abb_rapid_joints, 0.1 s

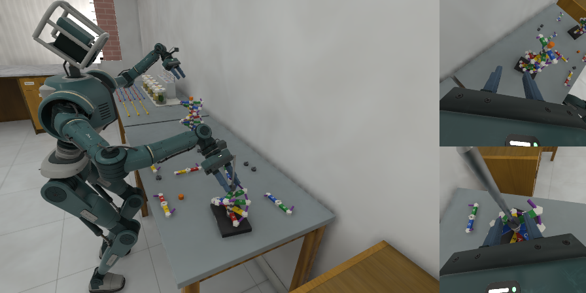R joints 72 55 -69 85 -146 86 79, 603 -463 936, 45 -56 -70, -78 -63 0, 44. L joints 60 75 -20 92 -77 89 -23, 479 413 1131, 55 -46 -70, -64 -77 0, 44. Torso joints 337. Base. Camera 412 -1098 1429, 19 87 -46, 98 -20 4
T_ROB_R: MoveAbsJ [71.8,54.6,-69.0,85.4,-146.1,86.2,79.1], vmax, fine, tool0;
T_ROB_R: g_MoveTo 43.9;
T_ROB_L: MoveAbsJ [59.5,75.1,-20.1,92.3,-76.7,88.7,-22.5], vmax, fine, tool0;
T_ROB_L: g_MoveTo 44.4;
Set_torso [337.1];
Set_base [0.0,0.0,0.0];

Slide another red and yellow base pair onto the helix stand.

T_ROB_R: MoveAbsJ [72.0,54.8,-68.9,86.7,-145.9,87.4,79.4], vmax, fine, tool0;
T_ROB_L: MoveAbsJ [59.5,75.2,-20.0,92.3,-76.6,88.6,-22.6], vmax, fine, tool0;
Set_base [0.1,-0.1,0.0];
